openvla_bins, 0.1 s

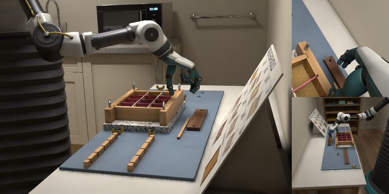R 120 -23 1251, 6 97 24, 97 -12 22, 56, tips 15 11 124, 24 82 125, 6 82 125, -10 40 66, -22 39 59. Base. Camera 387, -4 -97 -24

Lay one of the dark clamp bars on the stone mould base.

133 129 126 130 140 131 149 128 128 128 128 128 128 128 128 128 128 128 128 128 128 128 128 128 128
